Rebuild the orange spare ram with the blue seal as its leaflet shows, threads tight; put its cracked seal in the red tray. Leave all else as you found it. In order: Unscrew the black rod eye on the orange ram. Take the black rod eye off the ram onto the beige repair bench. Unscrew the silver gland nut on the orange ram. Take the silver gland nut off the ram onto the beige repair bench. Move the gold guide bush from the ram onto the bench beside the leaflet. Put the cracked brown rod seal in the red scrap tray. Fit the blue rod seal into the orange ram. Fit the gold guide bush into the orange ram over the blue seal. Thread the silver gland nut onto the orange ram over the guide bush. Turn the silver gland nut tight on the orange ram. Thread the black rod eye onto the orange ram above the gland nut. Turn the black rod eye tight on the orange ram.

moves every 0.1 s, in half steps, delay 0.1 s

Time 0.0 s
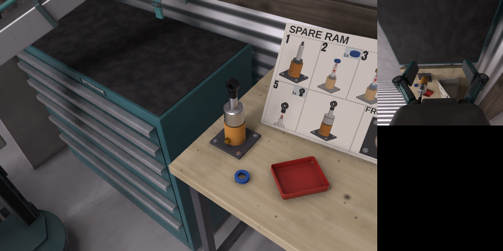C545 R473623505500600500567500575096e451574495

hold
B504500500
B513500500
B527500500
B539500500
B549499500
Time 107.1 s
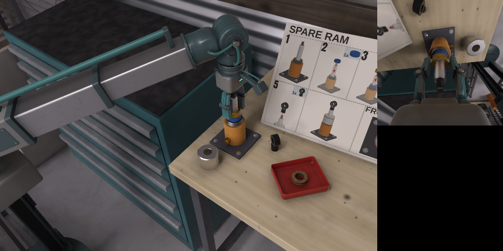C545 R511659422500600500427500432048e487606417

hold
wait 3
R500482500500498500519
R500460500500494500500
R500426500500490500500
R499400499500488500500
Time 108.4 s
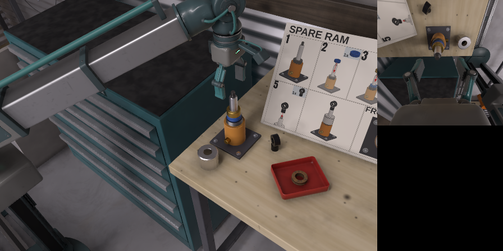C545 R509635420500600500436500423074e486586415

R411522416500478500500
R422560425500476500500
R437590441500476500500
R459614461499478501500
R476626479499480501500
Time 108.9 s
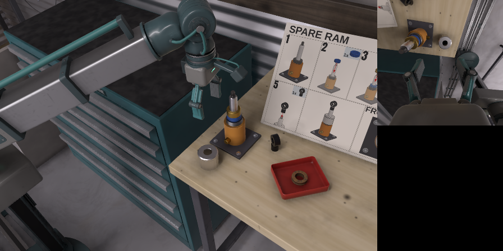C545 R493640405500600500449500414074e470591401

R490628491500482500500
R496620496500484500500
R499598499500488500500
R500574500
R500544500
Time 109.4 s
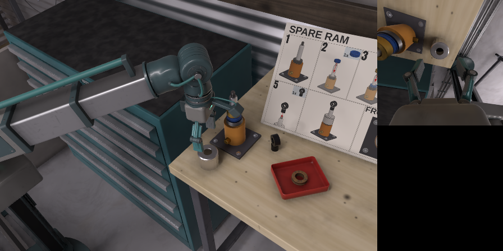C545 R490664402500600500460500408074e466612399

hold
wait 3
R500500500
hold
hold
R501516501
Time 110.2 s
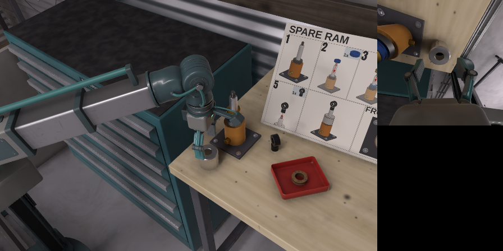C545 R491670402500600500461500408074e466617399

R501534501
R501552501
R501562501
R499558501
R499546501
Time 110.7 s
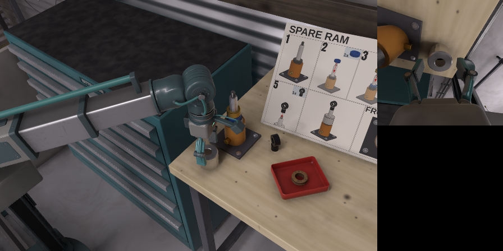C545 R491678402500600500461500408074e466622399

R500530500
hold
hold
R500502500500500500460
R500500500500500500460
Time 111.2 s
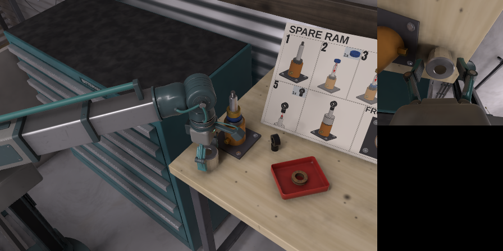C545 R491683402500600500461500408074e466628399

R500500500500500500460
R500500500500500500460
R500500500500500500460
R500500500500500500490
R500500500500500500490
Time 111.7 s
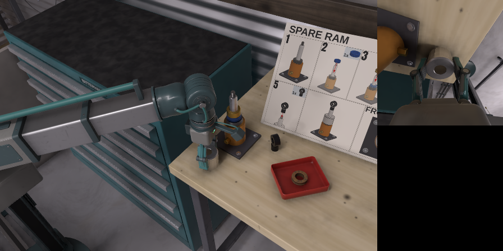C545 R491683402500600500461500408055e466628399

R500500500500500500490
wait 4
R500478500
R500454500
R500418500500494500500
R500390500500488500500
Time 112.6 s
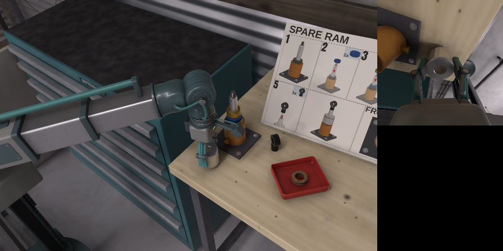C545 R491679402500600500461500408055e466626399

R500370500500482500500
R500358500500480500500
R500354500500478500500
R503354503500478500500
R514358515500476500500
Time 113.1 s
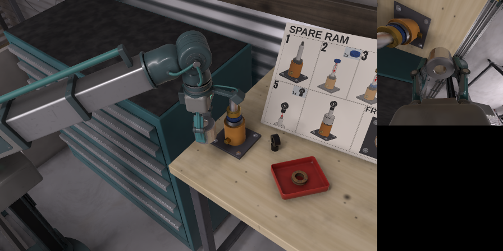C545 R491652402500600500473500404055e467604399

R530368529500474500500
R554396553500474500500
R577430573500474500500
R590466585500476500500
R591492584500478500500
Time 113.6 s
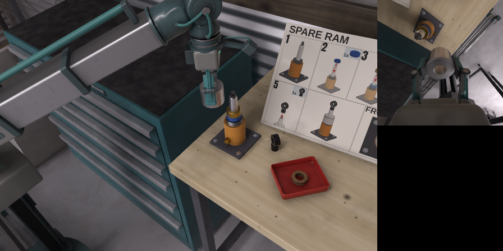C545 R500630411500600500490500400055e475582406

R569516567500482500500
R544530541500486500500
R521528521
hold
hold
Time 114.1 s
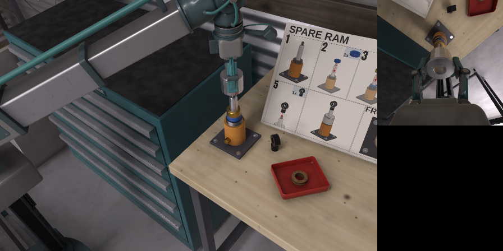C545 R511634422500600500501500400055e488584417

hold
hold
R500518500
R501536499
R500562497
R501578499
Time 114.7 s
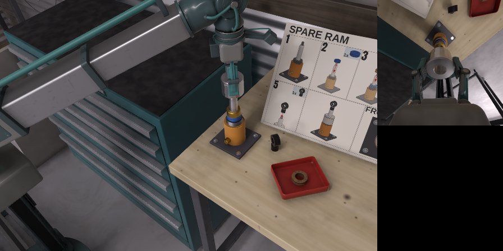C545 R511637422500600500501500400055e488586417

R499578499
R500566500
R499554501
R500546500
R500544500
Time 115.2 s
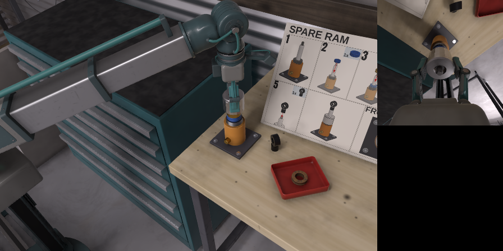C545 R511651422500600500501500400055e488599417

R500542500
R500538500
R500534500
R500524500
hold
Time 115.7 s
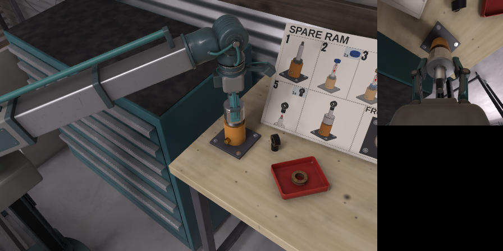C545 R511659422500600500501500400055e487606417

R500506500
hold
hold
R500504500500544500500
R501504499500590500500
R501504499500626500500
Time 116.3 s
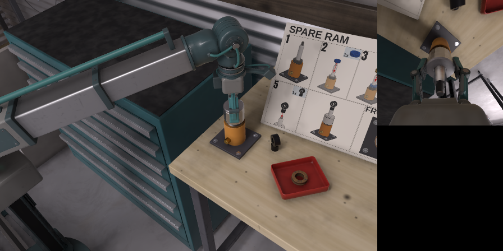C545 R511660422500600500490500400055e487607417

R501504499500640500500
R501504499500644500500
R500504500500646500500
R501504499500646500500
R501504499500648500500
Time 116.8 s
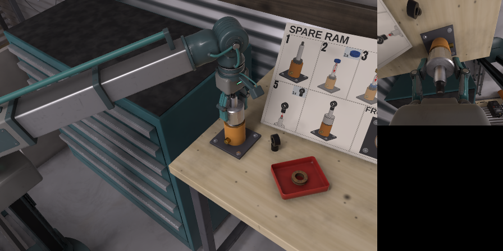C545 R511660422500600500413500450055e487608417

R500504497500648500500
R500504497500648500500
R499504499500648500500
R499504499500648500500
R499504499500646500500
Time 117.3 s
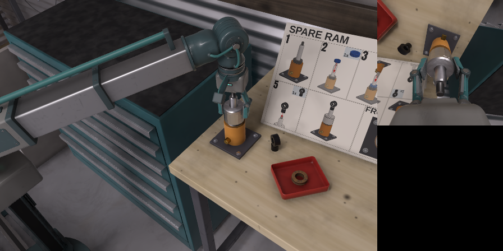C545 R511660422500600500412500547055e487608416

R499504499500646500500
R499504499500646500500
R499504499500648500500
R499504499500648500500
R499504499500648500500
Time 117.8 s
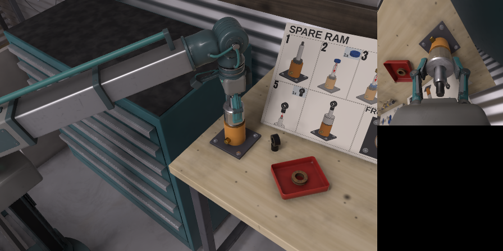C545 R511660422500600500493500600055e487608416

R499504499500648500500
R499504499500648500500
R499504499500646500500
R499504499500646500500
R500504500500646500500
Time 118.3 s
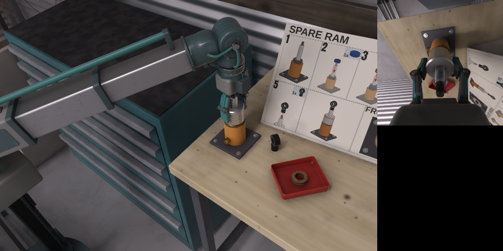C545 R511660422500600500581500559055e487608416

R500504500500648500500
R500504500500648500500
R500504500500648500500
R500504500500648500500
R500504500500640500500
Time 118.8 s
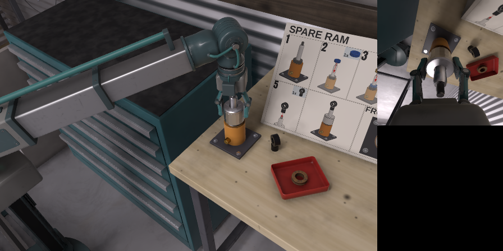C545 R511660422500600500593500463055e487608417

R500504500500608500500
R500504500500570500511
hold
R500504500500516500500
hold
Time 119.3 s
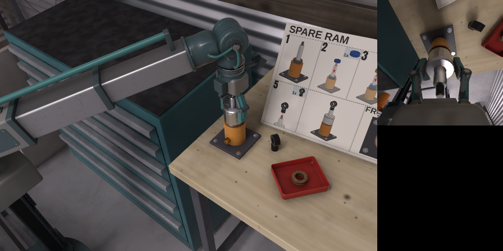C545 R511661422500600500557500418064e487608417

R500498500500494500500
R500498500500454500500
R500500500500410500500
R500500500500374500500
R500500500500358500500
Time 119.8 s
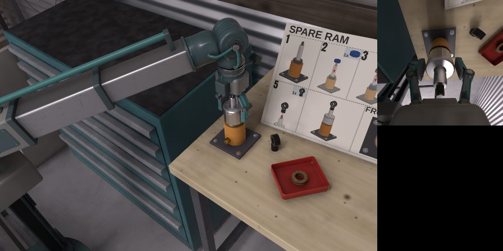C545 R511661422500600500577500436066e487608417

R500500500500352500500
R500500500500350500500
R500500500500350500500
R500500500500350500500
R500500500500350500500
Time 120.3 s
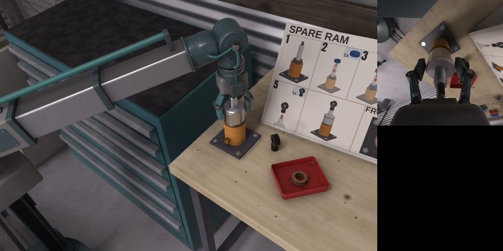C545 R511661422500600500595500533066e487608417

R500500500500348500500
R500500500500348500500
R500500500500348500500
R500500500499350501500
R500500500499350501500
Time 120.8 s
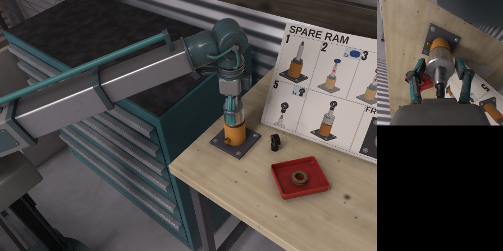C545 R511661422500600500519500598066e487608416

R500500500500350500500
R500500500500348500500
R500500500500348500500
R500500500500348500500
R500500500500350500500
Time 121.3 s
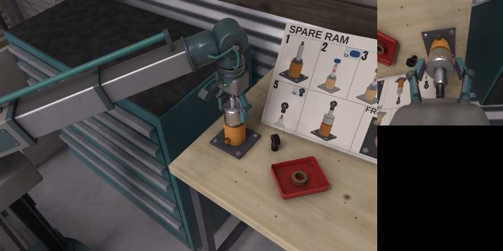C545 R511661422500600500424500565066e487608416

R500500500500350500500
R500500500500350500500
R500500500500348500500
R500500500500348500500
R500500500500348500500
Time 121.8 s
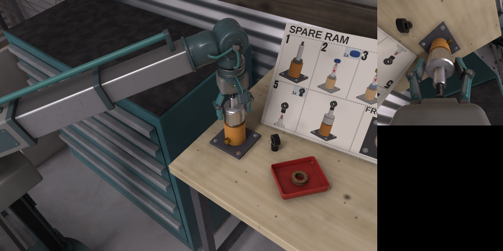C545 R511661422500600500405500467066e487608416

R500500500500350500500
R500500500500354500500
R500500500500378500500
R500500500500408500500
R500500500500444500500
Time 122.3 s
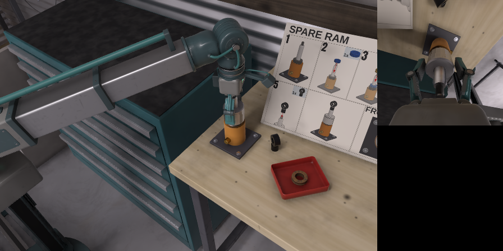C545 R511661422500600500473500404066e487608416

hold
R500500500500488500500
R500500500500496500460
R500500500500500500460
R500500500500500500460
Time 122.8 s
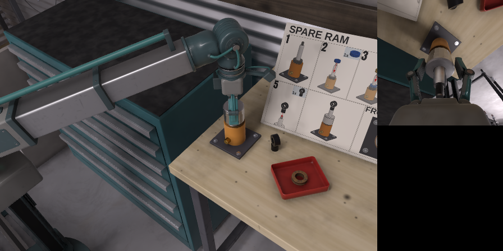C545 R511661422500600500491500400066e487608416

R500500500500500500460
R500500500500500500460
R500500500500500500490
R500500500500500500490
R500500500500500500490
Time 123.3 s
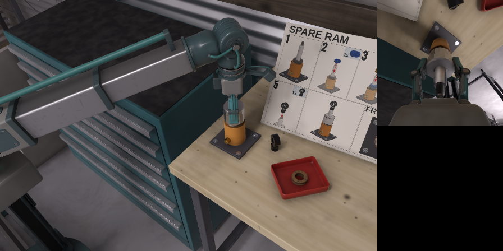C545 R511661422500600500491500400056e487608416

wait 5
R500500500500544500500
R500500500500586500500
R500500500500620500500
R500500500500632500500
R500500500500638500500
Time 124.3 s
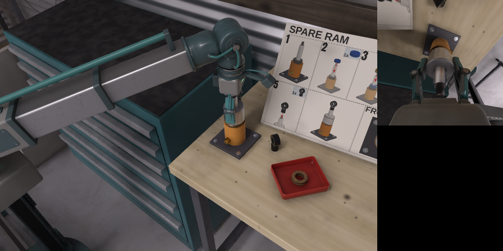C545 R511661422500600500457500410056e487608416

R500500500500640500500
R500500500500640500500
R500500500500640500500
R500500500500640500500
R499500499500640500500
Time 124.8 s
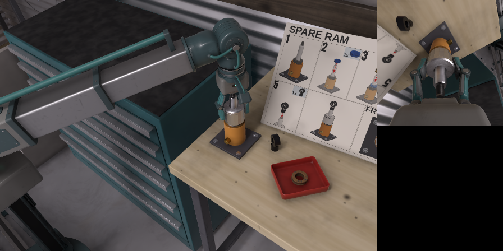C545 R511661422500600500401500483056e487608416

R499500499500640500500
R499500499500642500500
R499500499500642500500
R499500499500640500500
R499500499500640500500
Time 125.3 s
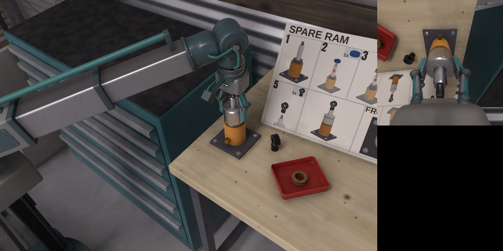C545 R511661422500600500431500572056e487608416

R499500499500640500500
R499500499500640500500
R499500499500640500500
R499500499500640500500
R499500499500640500500
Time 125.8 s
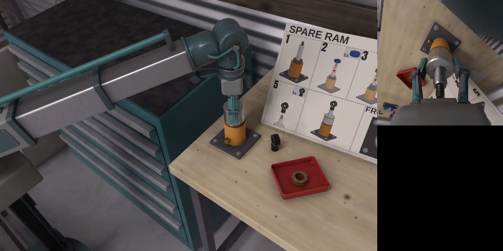C545 R511661422500600500520500598056e487608416

R500500500500642500500
R500500500500642500500
R500500500500640500500
R500500500500640500500
R500500500500640500500
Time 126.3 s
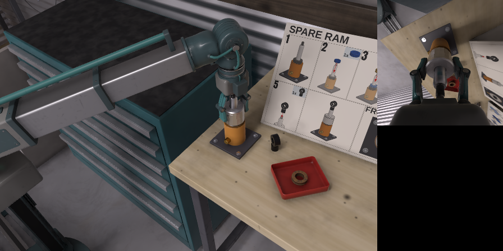C545 R511661422500600500593500538056e487608416

R500500500500640500500
R500500500500640500500
R500500500500636500500
R500500500500616500500
R500500500500590500510
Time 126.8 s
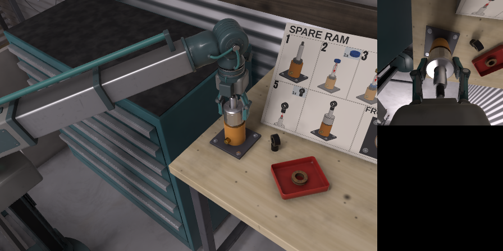C545 R511661422500600500584500446056e487608417

R500500500500556500500
hold
hold
R500500500500496500500
R500500500500454500500
